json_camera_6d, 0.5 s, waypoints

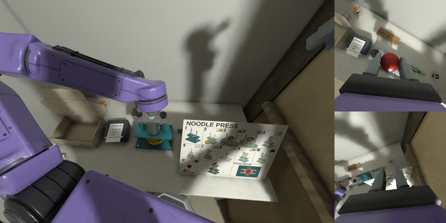R 336 -150 268, 12 15 98, 97 18 -14, 28. L -73 -22 517, -16 9 98, 96 -22 17, 50. Base. Camera 693, 0 -62 -79
{"right": {"position": [0.336, -0.150, 0.268], "rotation": [0.196, -0.973, 0.123, 0.974, 0.178, -0.144], "gripper": 0.028}, "left": {"position": [-0.073, -0.022, 0.517], "rotation": [-0.234, -0.971, 0.051, 0.960, -0.223, 0.172], "gripper": 0.050}, "base": [0.000, 0.000, 0.000]}

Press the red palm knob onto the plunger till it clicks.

{"right": {"position": [0.337, -0.152, 0.270], "rotation": [0.196, -0.973, 0.125, 0.973, 0.178, -0.144], "gripper": 0.028}, "left": {"position": [-0.073, -0.023, 0.520], "rotation": [-0.235, -0.970, 0.063, 0.960, -0.221, 0.174], "gripper": 0.040}, "base": [0.000, 0.000, 0.000]}
